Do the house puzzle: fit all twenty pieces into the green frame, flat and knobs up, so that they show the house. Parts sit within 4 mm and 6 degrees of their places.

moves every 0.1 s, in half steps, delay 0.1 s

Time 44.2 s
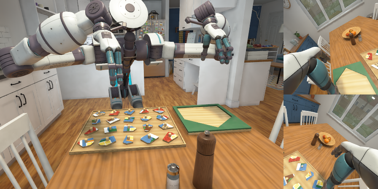C518 R475532399500600500530500405119t521486652i530630654m506630655e359519434 L587524450500600499469501595119t522514652i530370654m506370654e646523553

hold
B495500500
B483500500
B468500500
B454500500
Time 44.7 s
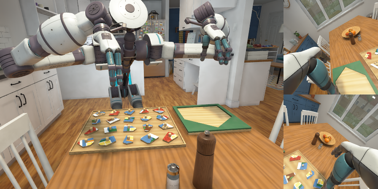C518 R474533401500600501530501405119t521486652i530630654m506630655e358519436 L586525452500600500469500595119t522514652i530370654m506370654e645523555

B445500500
B442500500
B446500499
B456500499
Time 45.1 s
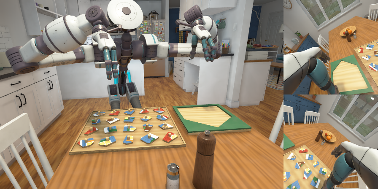C518 R466531425500600500530500405119t521486652i530630654m506630655e351519457 L579523476500600499469501595119t522514652i530370654m506370654e638523576

B470500500
B487500500
hold
hold
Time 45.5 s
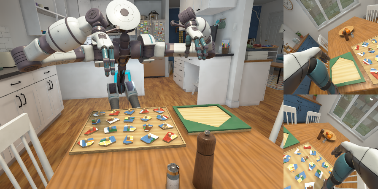C518 R462531436500600500530500405119t521486652i530630654m506630655e347519470 L575523487500600499470501595119t522514652i530370654m506370654e634523589

hold
hold
hold
hold
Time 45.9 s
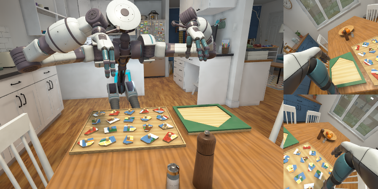C518 R463532434500600500530500405119t521486652i530630654m506630655e347519469 L575524485500600499470501595119t522514652i530370654m506370654e634523588

hold
hold
hold
hold
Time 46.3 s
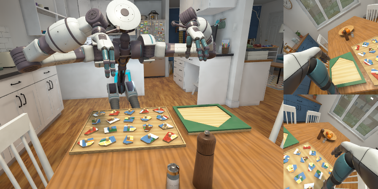C518 R463532434500600500530500405119t521486652i530630654m506630655e347519470 L575524485500600499470501595119t522514652i530370654m506370654e634523588

R494498501
R484496501500502500500
R462492503500508500500
R438488505500512500500
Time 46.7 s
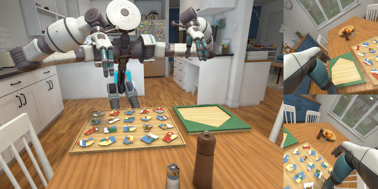C518 R461531435500600500529500404119t521486652i530630654m506630655e346519471 L575524485500600499470501595119t522514652i530370654m506370654e634523588

R412486508500516500500
R396486511500520500500
R390486510500520500500
R390488510500520500500
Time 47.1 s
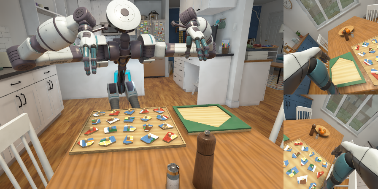C518 R442528436500600500517500401119t521486652i530630654m506630655e333517480 L575524485500600499470501595119t522514652i530370654m506370654e634523588

R388490510500520502500
R388490510500522502500
R390492510502522502500
R390496510502520500500
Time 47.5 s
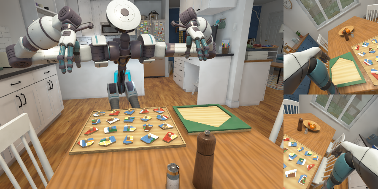C518 R418526439500600500502500400119t521486652i530630654m506630655e318516498 L575524485500600499470501595119t522514652i530370654m506370654e634523588

R390498508500520500500
R388498510500522502500
R390498510500522502500
R392500510500520500500
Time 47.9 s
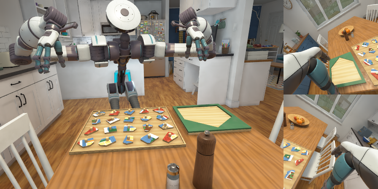C518 R395526441500600500487500401119t521486652i530630654m506630655e306514518 L575524485500600499470501595119t522514652i530370654m506370654e634523588

R400500508500518500500e466490592
R410500508500516500500e477496575
R430500507500514502500
R450500503500510502500
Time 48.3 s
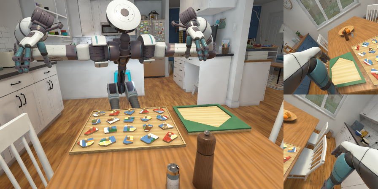C518 R374526443501600500474500403119t521486652i530630654m506630655e299511538 L575524485500600499470501595119t522514652i530370654m506370654e634524588

R472500501
R488500500500502500500
hold
R500502500
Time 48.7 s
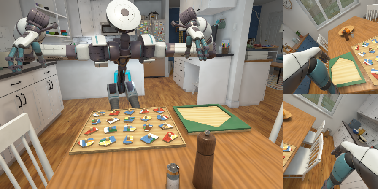C518 R369526443501600500471500404119t521486652i530630654m506630655e297511544 L575524485500600499470501595119t522514652i530370654m506370654e634524588

hold
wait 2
Lm500501500
Li498500500m500518500
Li495500500m500550485
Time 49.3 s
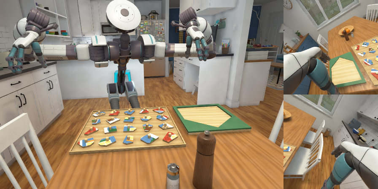C518 R369526443500600500471500404119t521486652i530630654m506630655e297511544 L575524485500600499470501595119t522514652i530370654m506371654e634524588

Li493500499m502567457
Li494500499m503553443
Lm503525456
hold
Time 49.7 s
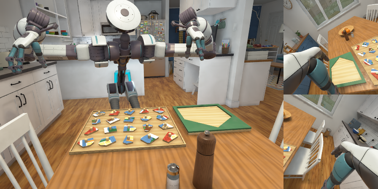C518 R369526443500600500471500404119t521486652i530630654m506630655e297511544 L575524485500600499470501595087t522514652i522371653m508443606e634524588

Lm500502493
hold
Lm500500499
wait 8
L493508497t500499500i500505501
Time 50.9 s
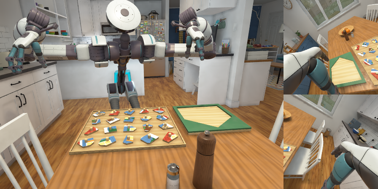C518 R369526443500600500471500404119t521486652i530630654m506630655e297511544 L575524485500600499470501595085t522514652i522371653m509446593e634524588

L486516492t500496501i500511502
L468526481500498500500t500493502i500514502
L448532471t500491501i500513501
L434536461500496500500t500489500i500511500
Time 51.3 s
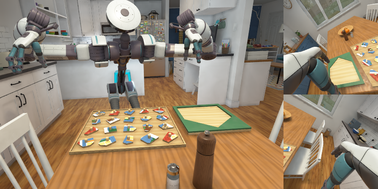C518 R369526443500600500471500404119t521486652i530630654m506630655e297511544 L571527483500600499469501595074t522509653i522383655m509446593e634525585

L429536458500496500500t500489500i500511500e478520413
L427534459500496500500t499490500i499511500e473514411
L428534460500496500500t500490500i500511500
L428534460t500489500i500511500e466514413
